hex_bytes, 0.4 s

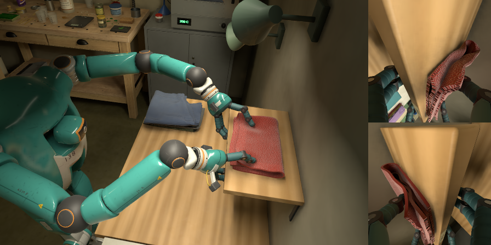R 180 625 510, 82 51 26, -55 83 11, 76, tips 0 -47 146, 12 46 147, -12 46 147. L 208 626 673, 65 53 -54, 56 -82 -12, 76, tips 0 47 145, 12 -46 146, -12 -46 146. Base. Camera 1783, 2 66 75, 100 -3 0

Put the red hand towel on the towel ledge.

7DC7CC7AE8008008003DF80078F7F38008598018008598017DD8227AF80080080040480087B7FF8007B28018007B4801800800800
